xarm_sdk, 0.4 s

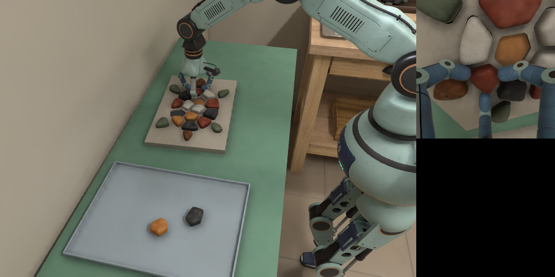R 579 -241 23, 0 0 -100, 85 52 0, 40, tips 0 -30 133, 23 12 133, -24 13 133. Base. Camera 418 768 765, 9 -72 -69, -99 -10 -1
arm.set_servo_cartesian([579.5, -241.2, 23.5, -179.9, -0.2, 121.3])
arm.set_gripper_position(237)
arm.move_thumb(0.0, -29.9, 133.1)
arm.move_index(23.3, 12.3, 132.5)
arm.move_middle(-24.0, 13.0, 132.9)
base.move(0.0, 0.0, 0.0)

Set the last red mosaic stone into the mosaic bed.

arm.set_servo_cartesian([579.2, -240.1, 33.7, -179.9, -0.3, 121.3])
arm.set_gripper_position(289)
arm.move_thumb(0.0, -33.1, 132.9)
arm.move_index(27.9, 15.4, 132.6)
arm.move_middle(-28.0, 14.9, 132.9)
